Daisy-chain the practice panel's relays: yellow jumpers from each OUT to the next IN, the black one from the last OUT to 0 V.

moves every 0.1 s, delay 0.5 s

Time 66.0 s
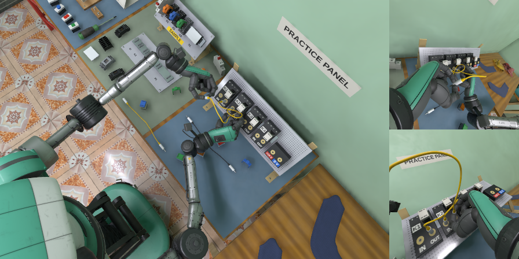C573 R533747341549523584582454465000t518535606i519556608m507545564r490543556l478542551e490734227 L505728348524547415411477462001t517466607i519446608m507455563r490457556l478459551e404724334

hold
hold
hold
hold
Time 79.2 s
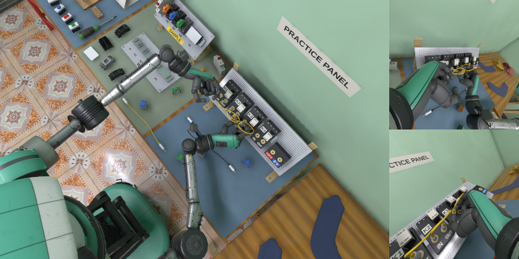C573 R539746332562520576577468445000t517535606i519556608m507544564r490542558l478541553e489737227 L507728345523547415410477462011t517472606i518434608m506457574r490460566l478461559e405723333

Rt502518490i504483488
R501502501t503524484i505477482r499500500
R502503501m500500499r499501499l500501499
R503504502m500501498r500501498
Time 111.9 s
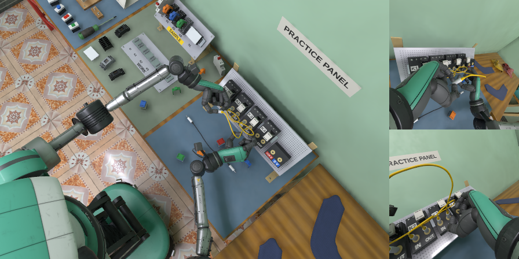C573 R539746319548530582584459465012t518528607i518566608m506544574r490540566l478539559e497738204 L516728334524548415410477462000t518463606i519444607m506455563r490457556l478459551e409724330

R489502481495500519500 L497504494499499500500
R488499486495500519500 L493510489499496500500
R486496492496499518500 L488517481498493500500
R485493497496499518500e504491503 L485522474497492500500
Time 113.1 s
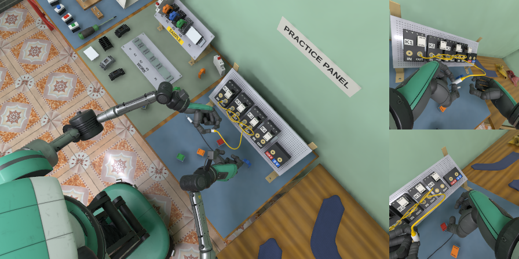C573 R521745303505567574591527469012t518528607i518566608m506544574r490540566l478539559e502730194 L511741318539544419419476447000t518463606i519444607m506455563r490457556l478459551e394746328

R497499500499500503500 L503501496500499500500
hold
hold
R502500504502501499500
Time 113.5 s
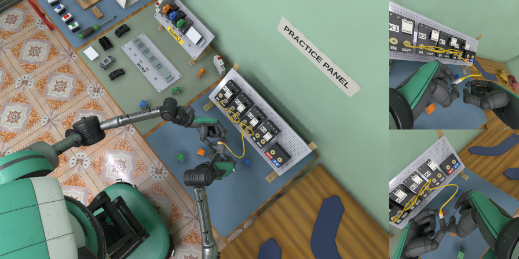C573 R515742303489570570584545468012t518528607i518566608m506544574r490540566l478539559e502728198 L517744310544542420422474443000t518463606i519444607m506455563r490457556l478459551e397748324

R504500508504502498500
R505500511505502498500
R506500512504502499500
R505499511
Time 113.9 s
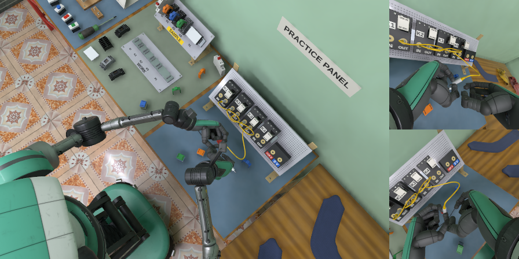C573 R514742303487570570582547468012t518528607i518566608m506544574r490540566l478539559e502728199 L518745309545542421422474443000t518463606i519444607m506455563r490457556l478459551e397748325

R503498508
R502499504501500499500
hold
hold
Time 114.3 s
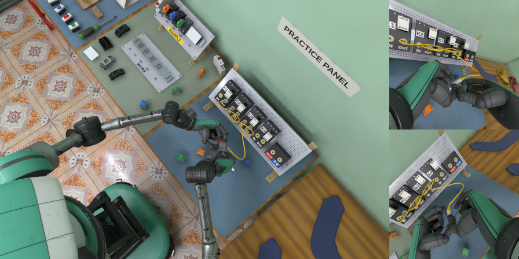C573 R516742307491566574582547468012t518528607i518566608m506544574r490540566l478539559e501729201 L518745309545542421422474443000t518463606i519444607m506455563r490457556l478459551e397748325

hold
Rt500505500i500495500
hold
Ri501495500
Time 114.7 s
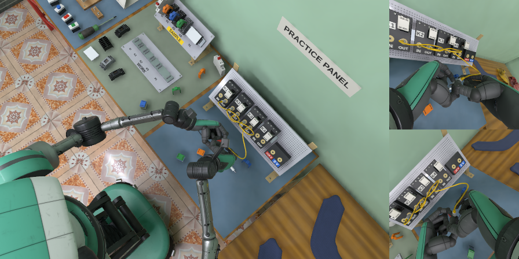C573 R517742310491566575583547469012t518528607i518566608m506544574r490540566l478539559e501729202 L518745309544542421422474443000t518463606i519444607m506455563r490457556l478459551e397748325

Rt500502500i501495500
Ri501495500
Rt500502500i500495500
Rt500503500i500495500
Rt500500499i500499499
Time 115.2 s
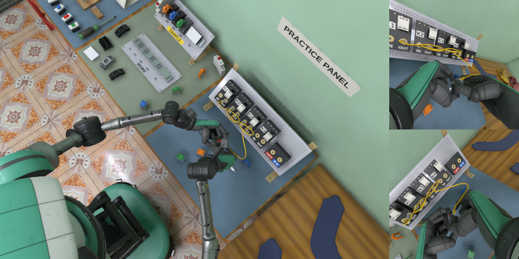C573 R517742309491566575583547469005t518532607i518562608m506544574r490540566l478539559e501729202 L518745309544542421422474443000t518463606i519444607m506455563r490457556l478459551e397748325

Rt500503498i501497498m500500499r500500499l501500499
Rt500504497i501495497m500500497r500500497l501500497
hold
Rm500500497r500500497l501500497
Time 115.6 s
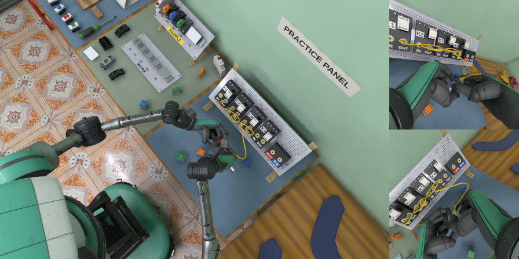C573 R517742309491566575583547469001t518534607i519557608m506544574r490540566l478539559e501729202 L518745309544542421422474443000t518463606i519444607m506455563r490457556l478459551e397748325

Rm500500497r500500497l500500498
Rm500500497l500500498
Rm500500497r500500497l500501498
Lt500497499i501503498
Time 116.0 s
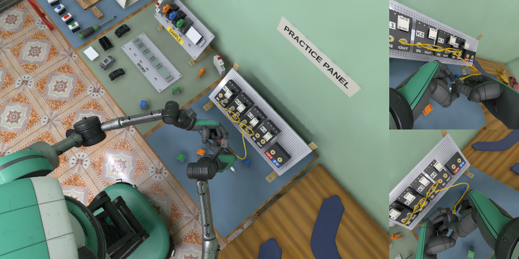C573 R517742309491566575583547469000t518534606i519556608m506544572r490540564l479539557e501729202 L518745309545542421422474443000t518463606i519444607m506455563r490457556l478459551e397748325

Rm500500497r500501498l500501498 Lt500499500i500501500
Lt500501500i500499500
Lt500502500i500498500
Rm500501499r500501499 Lt500502500i500498500
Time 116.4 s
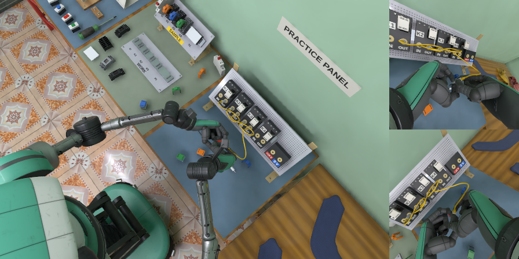C573 R517742309491566575583547469000t518534606i519556608m506544569r490540561l479539555e501729202 L518745309545542421422474443000t518463606i519444607m506455563r490457556l478459551e397748325

Lt500503501i499497500
Lt500504500i499497500
Lt500502500i499497500m500500502r500501501l500501501
Lt500501499i500498500m500501506r500501502l501502503
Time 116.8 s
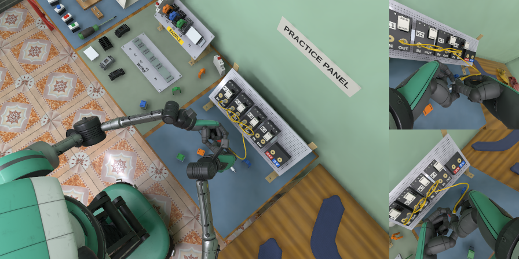C573 R517742309491566575583547469000t517534606i519556608m506544565r490541559l478541552e501729202 L518745309545542421422474443001t517465607i518443608m506455563r490457556l478459551e397748325

Lr500502506l501502505
R501499500500501499500 L499499502t500503500i500497500m500500506r500501504
R502499500501501497500 L497497504m500500506r500501506
R505499500502502493500 L494495509r500501505l500500502
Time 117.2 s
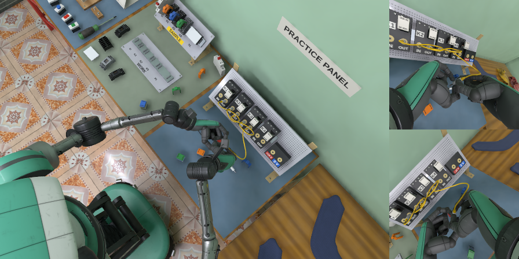C573 R517742309491566575583547469001t517534606i519556608m506545565r490542558l478541552e501729202 L518745309544542421422474443006t517468607i518439608m506455563r490457556l478459551e397748325

R510499499502503488500 L491492513500501500500m500500503r500501503
R513498499503504485500 L486490518501503500500r500500502l500500502
R513498499504505483500e501499494 L481488520502507500500
R513498498504506482500 L485486523503510500500l500500502
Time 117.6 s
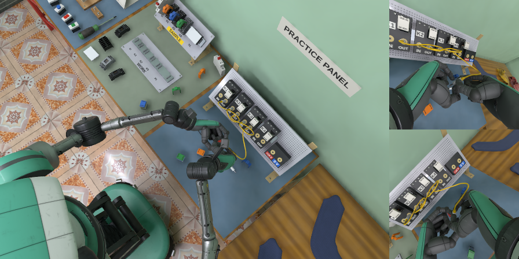C573 R518742309493566575583546468001t517534606i519556608m506545565r490542558l478541552e501729202 L517745309544542421422474443009t517470606i518436608m506456570r490459561l479461556e397748325

R514497499504505483500 L496482525503511500500
R514498499504505483500 L509479525502510500500
R515499499504505483500 L521477525502509500500
R515499499504505483500 L522479520502507500500
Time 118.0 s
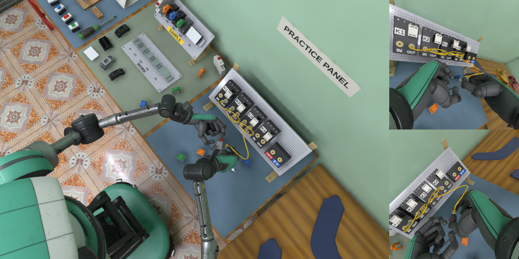C573 R523741309508562578589531466001t517534606i519556608m506545565r490542558l478541552e501730200 L512741316542543420421475445011t517471607i518435608m506456574r490460565l478461558e394746329

R515499498504505483500 L516485514502504500500
R513499499504505483500 L508492508501502500500
R513499501504505483500e498502504 L503496504
R514501505503505484500
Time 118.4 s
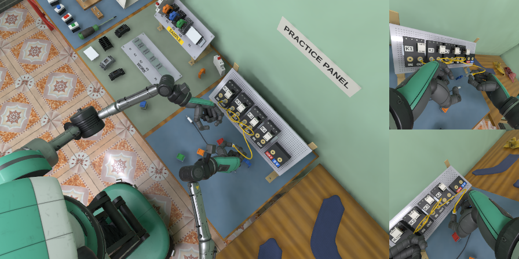C573 R529740309530553579591510460001t517534606i519556608m506545565r490542558l478541552e501731199 L512733326529545416413476457011t517471607i518435608m506456574r490460566l478461560e403734330

R515503509503504486500 L500500500
R515507514503503488500
R514507518503503489500
R511507516502502492500
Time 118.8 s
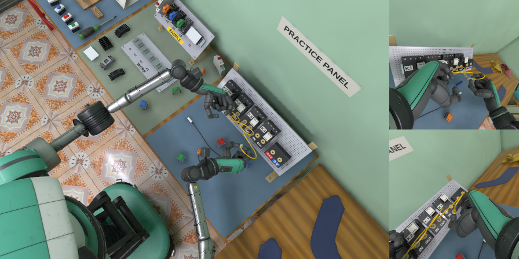C573 R537739309547539579588489453001t517534606i519556608m506545565r490542558l478541552e500733200 L518728331524547415410477462011t517471607i518435608m506456574r490460566l478461560e411724329

R508505511501501495500e492509514
R504502506500501497500e494508508
R501501502
hold
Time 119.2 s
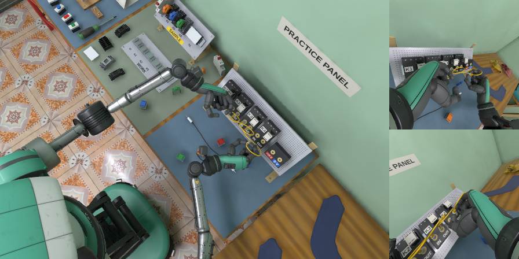C573 R544741313558525578581474448001t517534606i519556608m506545565r490542558l478541552e498735207 L518728331524547415410477462011t517471607i518435608m506456574r490460566l478461560e411724329

hold
R501501499501500499500
R502503500
R503505500501501498500
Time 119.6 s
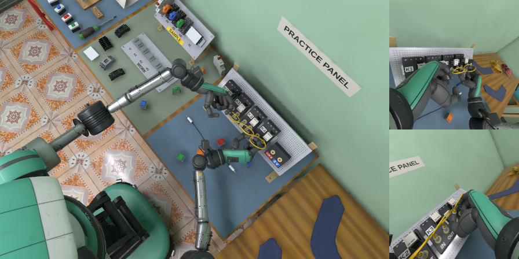C573 R547743318561520577578469446001t517534606i519556608m506545565r490542558l478541552e495738212 L518728332524547415410477462011t517471607i518435608m506456574r490460566l478461560e411724329

R503505501e495507503
R503505501e494508502
R503504502e495506502
R503503501
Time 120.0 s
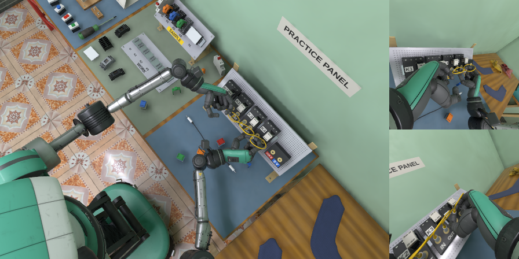C573 R548743318561519577578469445001t517534606i519556608m506545565r490542558l478541552e495738212 L518728332524547415410477462011t517471607i518435608m506456574r490460566l478461560e410724329

R502503501
R501501501
hold
hold
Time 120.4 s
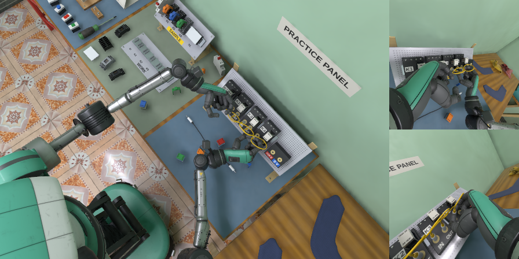C573 R549745318562517576577468445001t517534606i519556608m506545565r490542558l478541552e493740213 L518728332524547415410477462011t517471607i518435608m506456574r490460566l478461560e410724329

Rt500506498i501493497
R500501501t502514493i503487492m500499501r500500501l500500501
R501501501500500499500t503522487i505480486r500501500
R502502501t503525484i505478483m500500499r500501499l500501500
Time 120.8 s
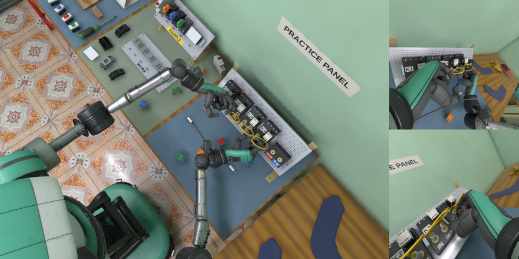C573 R550746319562517576577468445001t518534606i519556608m506545565r490542558l478541552e493741213 L518728331524547415410477462011t517471607i518435608m506456574r490460566l478461560e410724329

R503503502l500501499
R503505503t503525483i505477482m500501498r500501498l500501498
R504506503i505477482
R504505503
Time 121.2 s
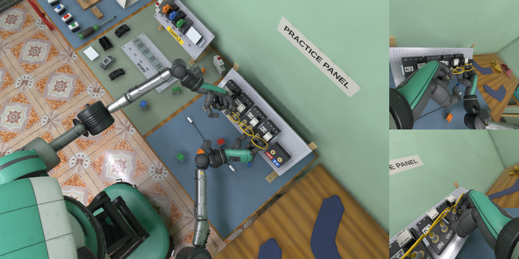C573 R550746319562517576577468444000t518535606i519556608m506544565r490542558l478541553e493741214 L518728331524547415410477462011t517471607i518435608m506456574r490460566l478461560e410724329

R505506503
R505506503
R505507503
R506507504
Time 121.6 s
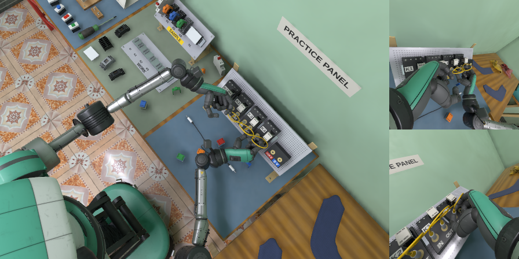C573 R550747319562516576576467444000t517535606i519556608m506545563r490543556l478542551e492741215 L518728331524547415410477462011t517471607i518435608m506456574r490460566l478461560e410724329

hold
hold
R502503501
hold
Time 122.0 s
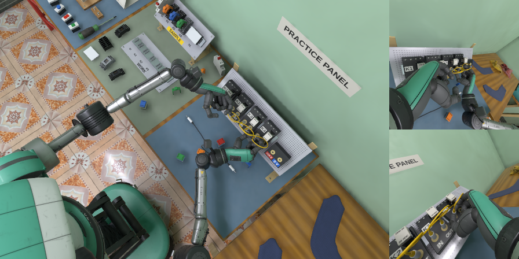C573 R551748320562516576576467444000t518535606i519556608m506545563r490543556l478542551e492741215 L517727331524547415410478462011t517471607i518435608m506456574r490460566l478461560e410724329

hold
R502501501
R501500500
R500499499
R499498499
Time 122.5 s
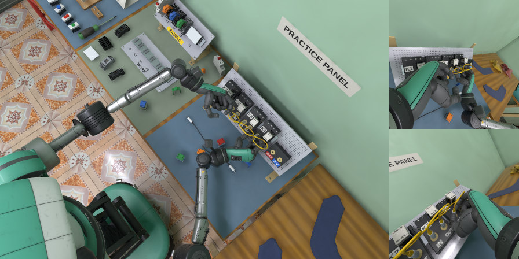C573 R551749320562516576577467445000t518535606i519556609m506545563r490543556l478542551e492741216 L518728331524547415410477462011t517471607i518435608m506456574r490460566l478461560e411724329

R499498499t503525483i505476481
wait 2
Rt504526482i506475480
hold
Rt503520488i504482486m500499502r500499502l501500501
